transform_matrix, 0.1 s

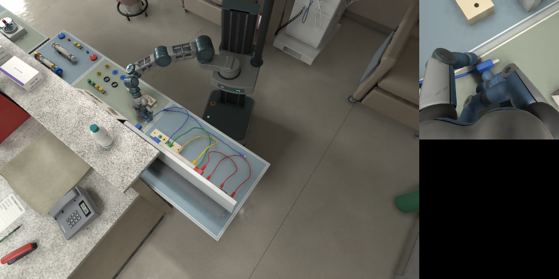R 495 -467 793, 48 37 -79, 0 -91 -42, 18, tips 0 -41 157, -16 0 125, 0 -4 144, 23 0 95. Base. Camera 1149 227 2247, -39 -14 -91, -29 96 -3
matrix: 0.876 -0.003 0.483 0.495 -0.207 -0.906 0.369 -0.467 0.436 -0.424 -0.794 0.793; gripper: 0.018; thumb: 0.000 -0.041 0.157; index: -0.016 0.000 0.125; middle: 0.000 -0.004 0.144; ring: 0.023 0.000 0.095
base: 0.000 0.000 0.000

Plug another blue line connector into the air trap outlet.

matrix: 0.875 -0.004 0.484 0.496 -0.207 -0.907 0.367 -0.467 0.438 -0.422 -0.794 0.784; gripper: 0.003; index: -0.020 0.000 0.121; middle: 0.000 -0.009 0.141; ring: 0.023 0.000 0.099
